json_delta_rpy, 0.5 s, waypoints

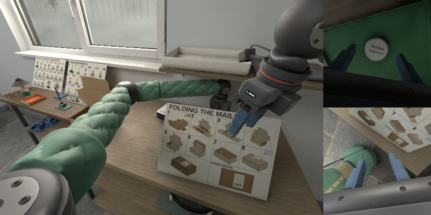R 461 53 1115, 9 18 -98, 90 -44 0, 48. L 938 194 817, 20 -5 -98, -22 -98 0, 84. Base. Camera 137 54 1326, 69 50 -52, 58 -81 -1

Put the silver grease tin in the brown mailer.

{"right": {"position": {"x": 0.6, "y": -0.1, "z": -0.2}, "rotation": {"roll": 0.1, "pitch": 0.0, "yaw": 0.0}}, "left": {"position": {"x": 0.2, "y": -0.4, "z": -36.0}, "rotation": {"roll": 0.0, "pitch": -0.1, "yaw": -0.1}}}
